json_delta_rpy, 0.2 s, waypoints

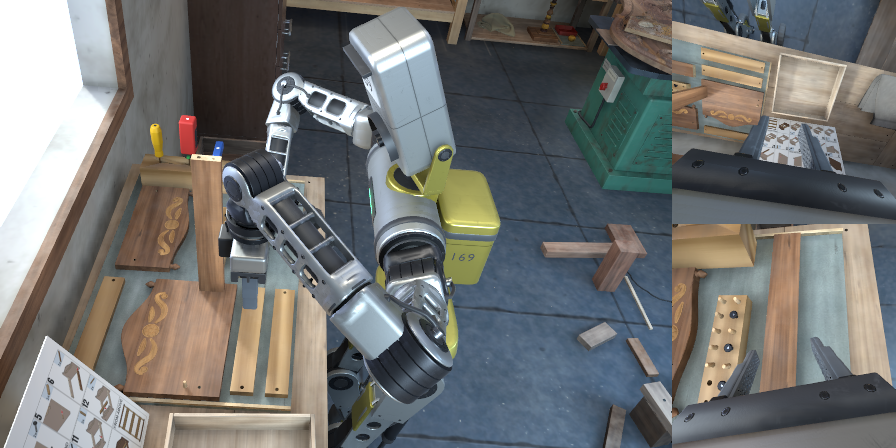R 336 -295 83, 11 -56 -82, -98 -22 2, 72. L 319 286 489, -1 -1 -100, 3 100 -1, 42. Base. Camera 282 883 1166, -9 -74 -67, -99 2 11

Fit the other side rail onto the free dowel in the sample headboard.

{"right": {"position": {"x": 8.6, "y": -43.7, "z": -3.0}, "rotation": {"roll": -0.7, "pitch": -1.0, "yaw": -10.4}}, "left": {"position": {"x": 0.1, "y": -0.2, "z": 0.1}}, "base": {"forward": 0.2, "left": 0.2, "turn_left": 0.0}}
